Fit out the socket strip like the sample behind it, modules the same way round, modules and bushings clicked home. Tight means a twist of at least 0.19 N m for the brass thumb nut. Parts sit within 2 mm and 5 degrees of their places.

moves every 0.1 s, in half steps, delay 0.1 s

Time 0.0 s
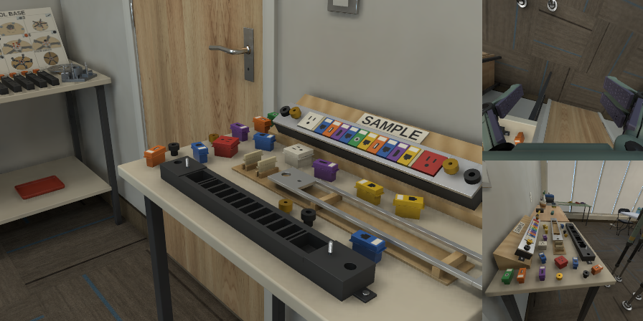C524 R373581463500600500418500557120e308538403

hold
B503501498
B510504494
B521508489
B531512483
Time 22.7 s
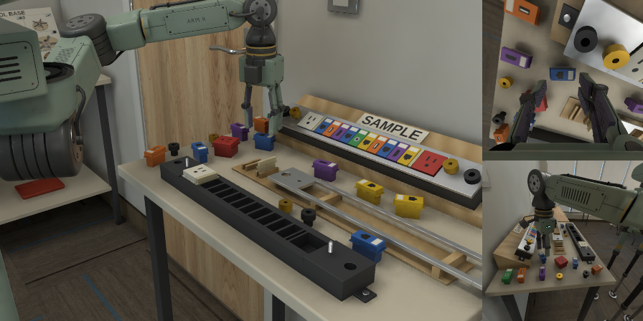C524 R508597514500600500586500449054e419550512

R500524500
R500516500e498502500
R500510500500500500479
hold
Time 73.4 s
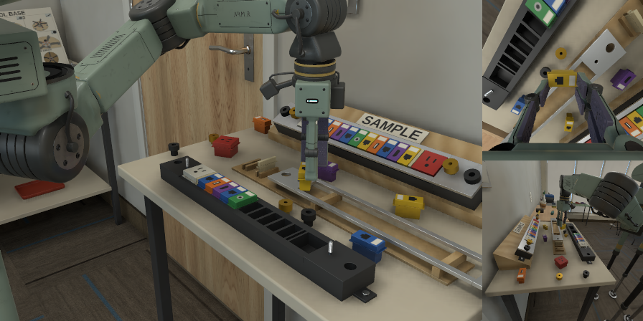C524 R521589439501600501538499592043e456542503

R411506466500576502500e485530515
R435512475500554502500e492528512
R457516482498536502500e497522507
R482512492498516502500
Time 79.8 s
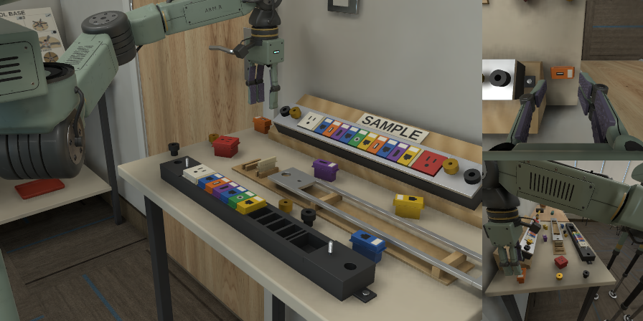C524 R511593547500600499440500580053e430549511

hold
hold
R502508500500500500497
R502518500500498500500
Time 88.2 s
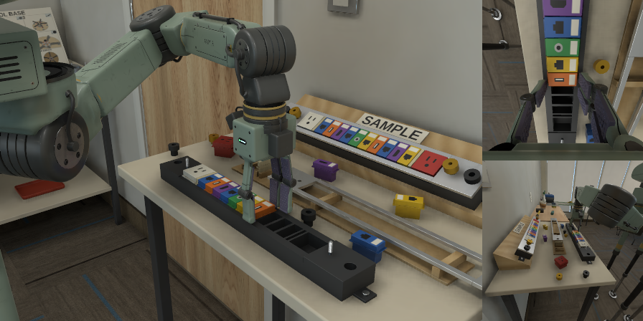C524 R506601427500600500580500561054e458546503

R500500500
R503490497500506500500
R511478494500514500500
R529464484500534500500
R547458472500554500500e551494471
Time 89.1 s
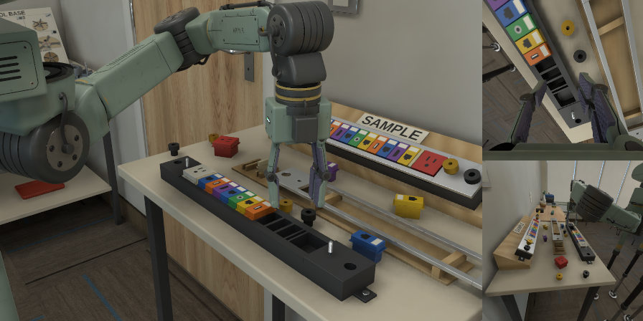C524 R520592419500600500600500508053e473547495

R581502450502602498500e562494438
R569502457501584496500e546496449
R549508469499560496500
R531514483500536498500
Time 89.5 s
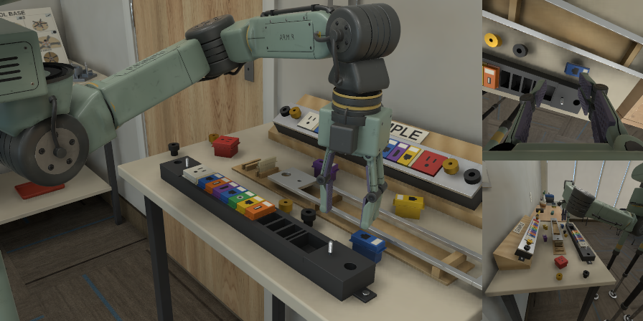C524 R537592408499600500580501440053e488548482

R515512495500518498500
R503504497
hold
hold
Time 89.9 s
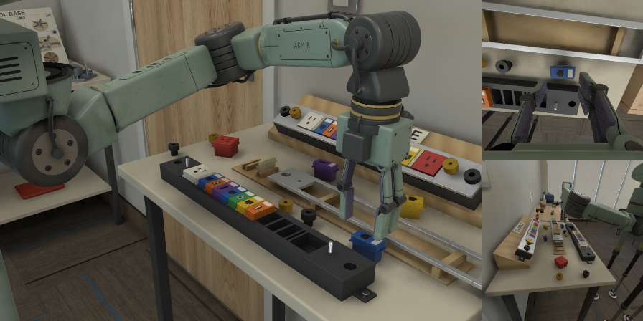C524 R541594406500600500568500427053e491550479

R500508500
R500518500
R500528500
R500530502
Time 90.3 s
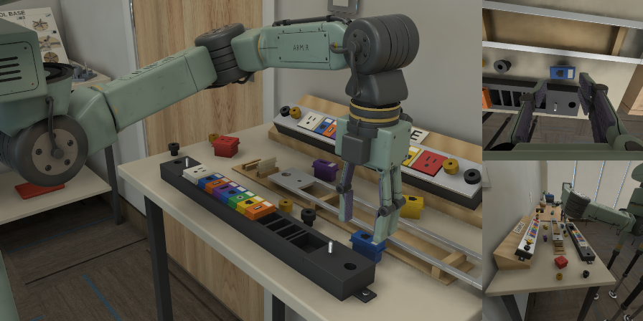C524 R541596406500600500568500427053e491551479

R500530500
R500524500e500506502
R500516500
R500508500500500500480
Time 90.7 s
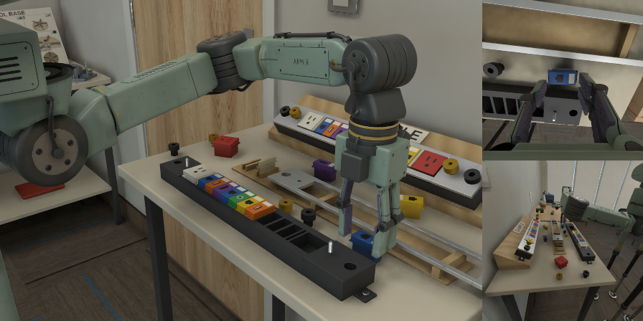C524 R541602406500600500568500427053e491554480

R500504500
hold
hold
hold
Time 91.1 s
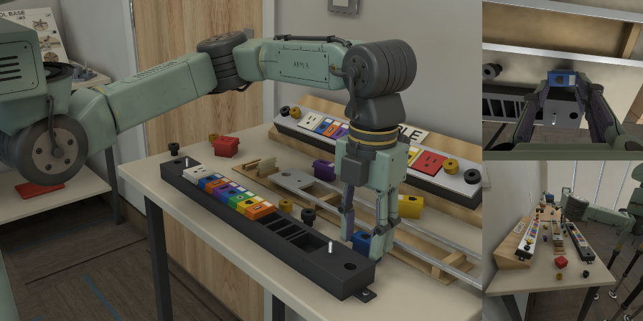C524 R541603406500600500568500427044e491554480

hold
hold
hold
R498498500
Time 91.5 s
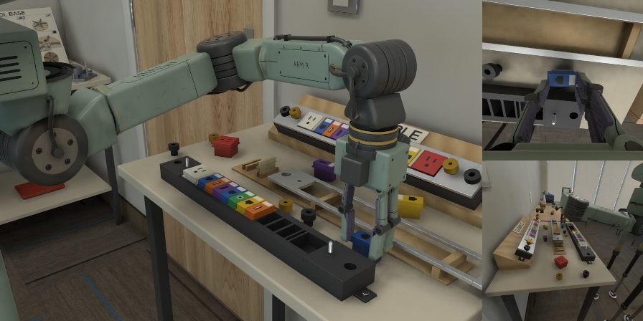C524 R541603406500600500568500427044e491554480

R496490501500496500500
R491476506500486500500
R476458513500466500500
R460446523500446500500e466458524
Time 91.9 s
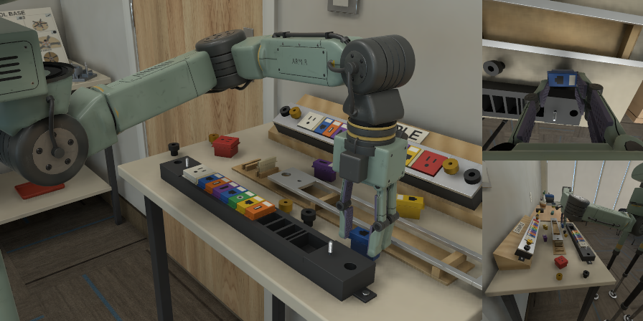C524 R540600407500600500573500432043e489552482

R440450533500420500500e449452537
R425464540500402502500e434452547
R419484544498392502500e426458548
R421494543498390502500e420458546
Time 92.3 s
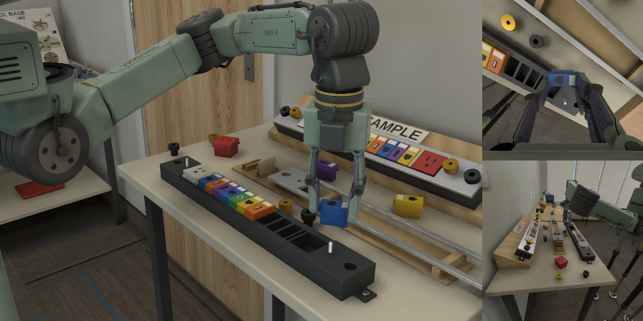C524 R527591414501600500599499485043e476542490

R427500540500398502500
R436502534500414502500e444498536
R456506524498442502500e467516527
R473512516498462502500e477512519
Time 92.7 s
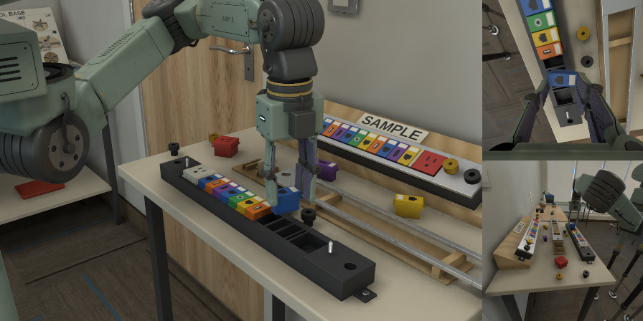C524 R512591421501600500586499551043e463540498

R487510507500482502500
hold
R500502500
hold
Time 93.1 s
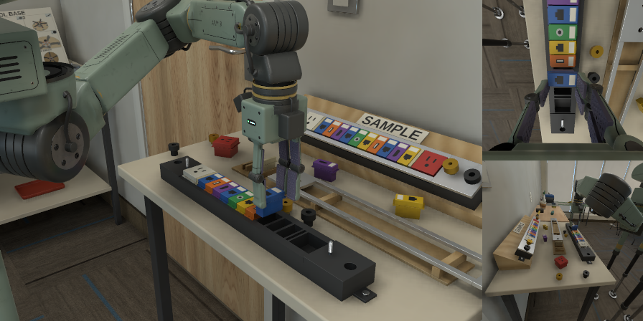C524 R510592423500600500580500560043e462540499

hold
hold
R500506500
R502512500
R502516500
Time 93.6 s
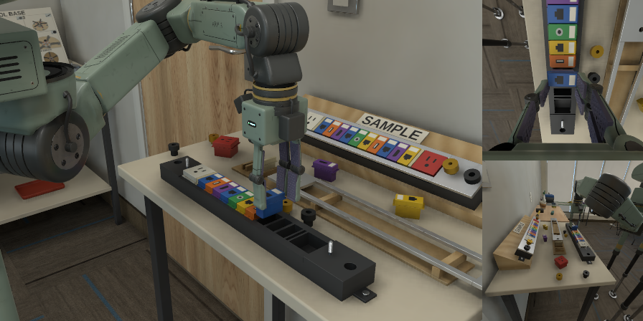C524 R510594423500600500580500560043e462540499

R500516500
R500516500
R500518500
hold
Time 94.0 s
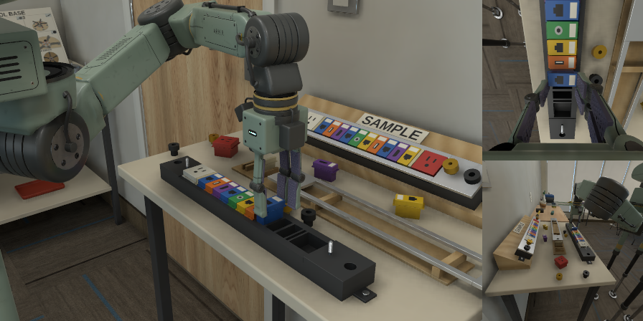C524 R510596423500600500580500560043e463542499

R500506500
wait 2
R500514500
R500524500
R500530500
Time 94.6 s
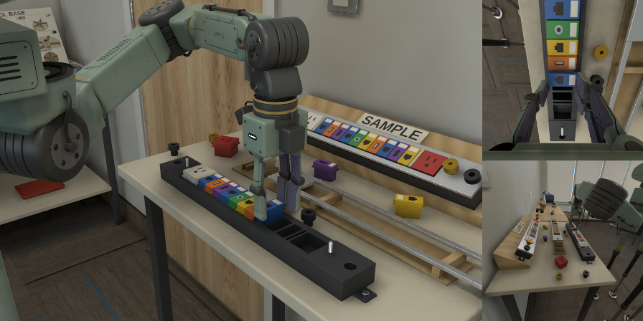C524 R510598423500600500580500560043e463543500

R500532500
R500536500
R500540500
R500538500
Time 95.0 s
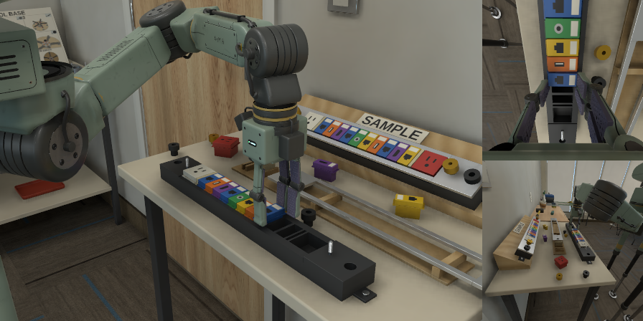C524 R510600422500600501580499560043e464544500

R500528500e495508505
R500520500
R500510500
R500502500
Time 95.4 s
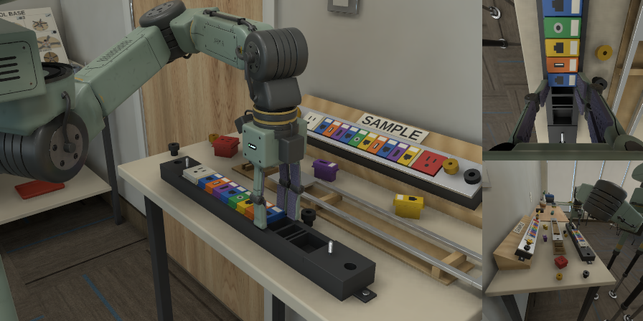C524 R510601423500600501580499560043e463543499

R500496500
hold
hold
R500498500
R500500500498500500510
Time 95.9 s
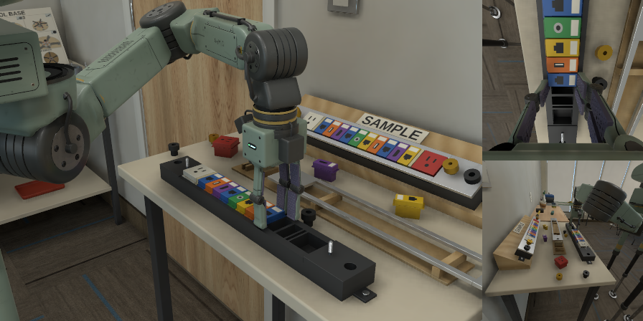C524 R510601423500600501580499560043e463543500

hold
hold
hold
hold
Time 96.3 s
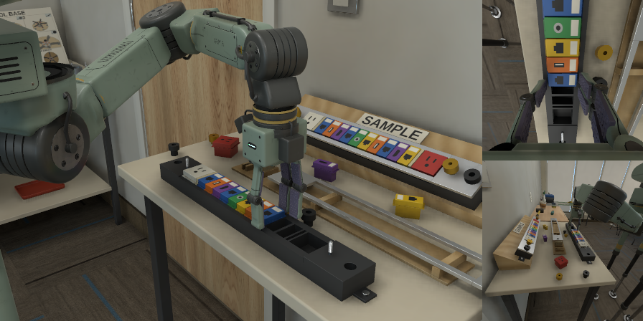C524 R510601423500600500580500560054e463544500

R500492502
R503478505500504500500
R511462522500516500500
R521454541500530500500
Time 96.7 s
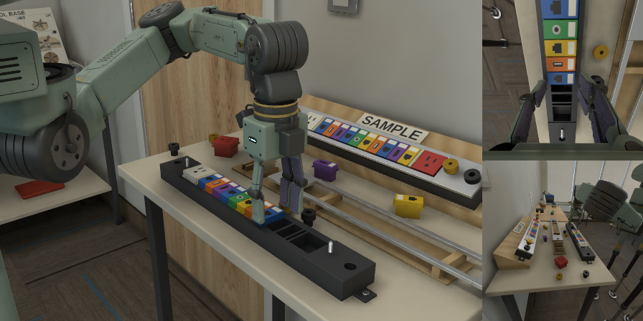C524 R510598423500600500581500558054e463543500

R537464568500550500500e477520519
R547482588500568500500e478534521
R555494607502582500500e470522521
R558500610502586500500e469508517
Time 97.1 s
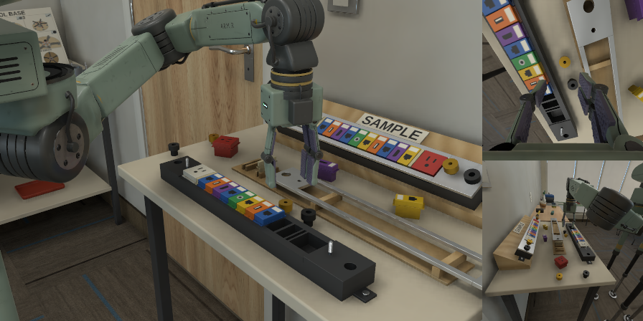C524 R518591439500600499598500522054e458547503

R559500614502588500500e473494510
R559500614502586500500e485504507
R555504603502578498500e489500504
R545508587502566498500e496492499
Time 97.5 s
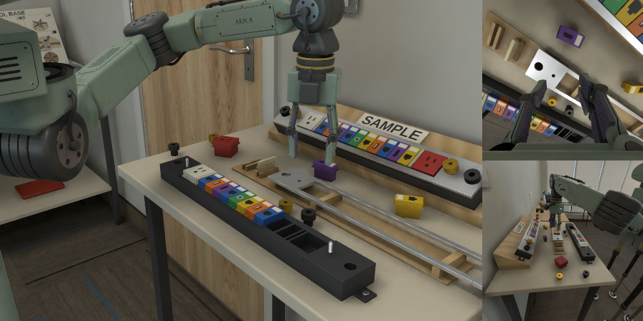C524 R530591462499600499592500461054e453549506

R533512560502548498500e496498501
R520516537502530500500e502508502
R510514516502514500500
R503506505
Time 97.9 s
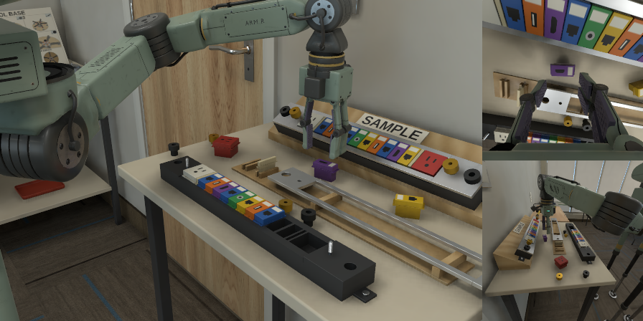C524 R536594474500600499576500435053e453549506

hold
hold
R502510500
R502518500
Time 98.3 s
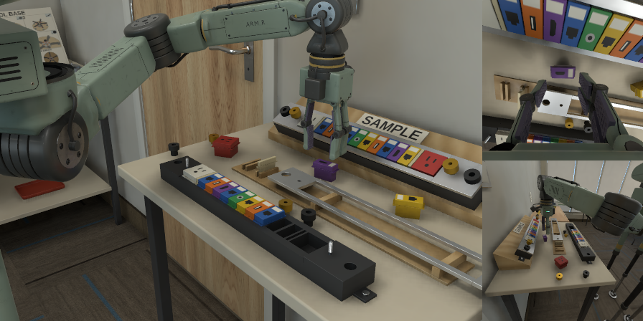C524 R536594474500600500576500435054e453550506

R500526498
R500530498
R500528500
R500524502
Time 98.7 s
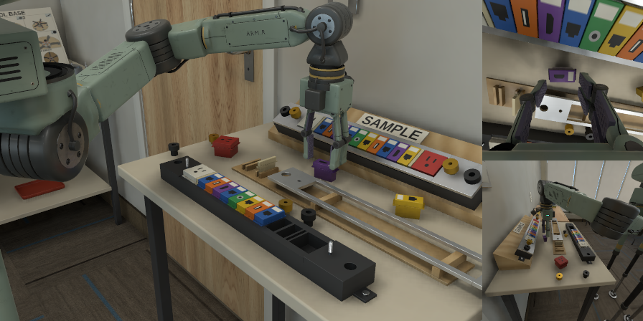C524 R536600474500600500576500435054e453552507

R500516500
R500510500500500500479
hold
hold
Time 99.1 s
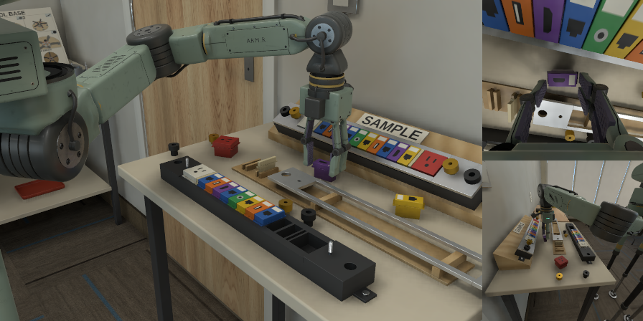C524 R536603474500600500576500435052e453555507

hold
hold
hold
hold
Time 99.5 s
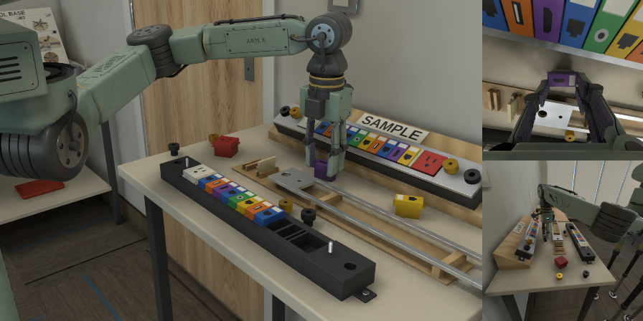C524 R536603474500600500576500435044e453555507

hold
R500498498
R497490495500496500500e498488498
R495478487500490500500e497480497
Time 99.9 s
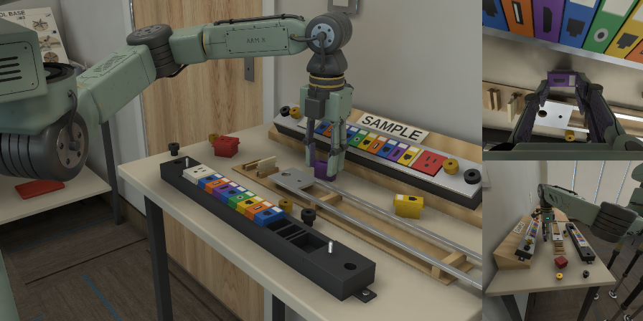C524 R536603474500600500576500435043e453555507

R487458466500476500500e497470495
R476444444500460500500e500458490
R464446418500444500500e501450485
R456458397500430500500e502446481
